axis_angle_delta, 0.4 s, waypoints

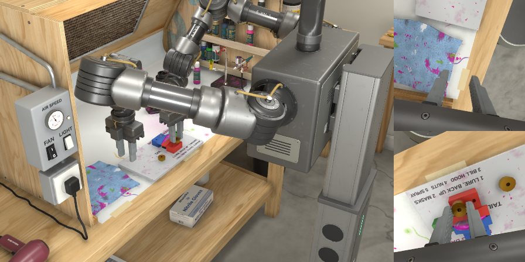R 488 -30 57, 0 0 -100, 24 97 0, 23. L 493 240 145, 0 0 -100, -99 10 0, 35. Base. Camera -316 1232 1025, 42 -73 -53, -87 -49 -1

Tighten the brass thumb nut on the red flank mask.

right position: 0.0 0.0 0.0; rotation: 0.00 0.00 -1.00 38.1; gripper: 1.5
left position: 0.0 -0.1 -0.1; rotation: 0.26 -0.30 -0.92 0.6
base: 0.0 0.0 0.0
